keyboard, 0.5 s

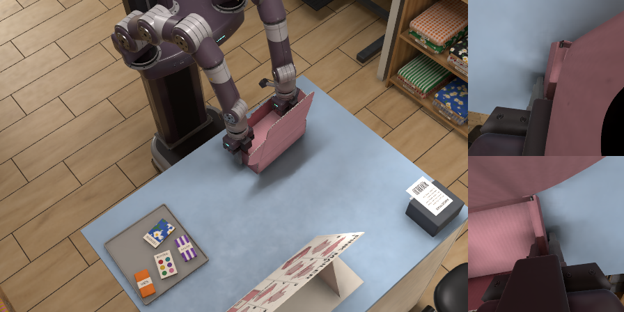R -86 1564 1031, 2 99 -11, -71 -6 -70, 15. L 78 1567 1188, 7 100 -7, -72 -1 -70, 13. Base. Camera 1584, -6 83 55, 100 7 0

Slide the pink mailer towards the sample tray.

R> d1 r32 x4 L> d1 r33 x6
